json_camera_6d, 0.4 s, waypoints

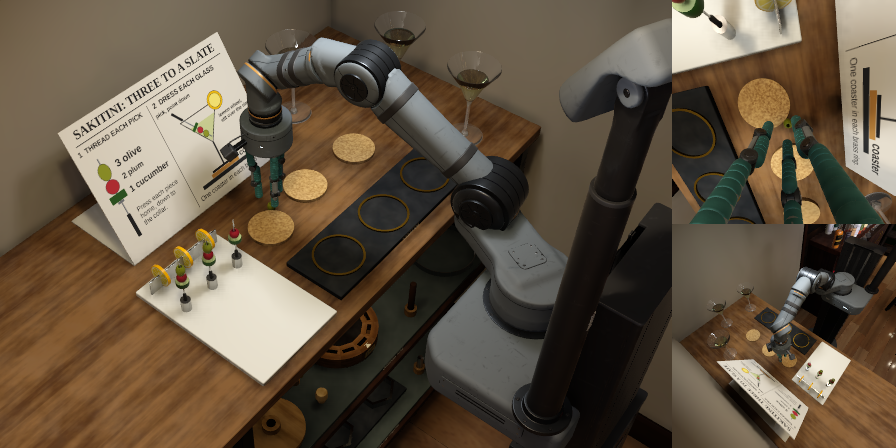R -134 -64 1861, 0 69 72, -99 -11 10, 34. Camera 1369, 1 -69 -73
{"arm": {"position": [-0.134, -0.064, 1.861], "rotation": [-0.150, 0.714, -0.684, -0.989, -0.111, 0.101], "gripper": 0.034}}

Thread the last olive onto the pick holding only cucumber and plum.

{"arm": {"position": [-0.134, -0.070, 1.872], "rotation": [0.267, 0.699, -0.663, -0.964, 0.192, -0.185], "gripper": 0.034}}
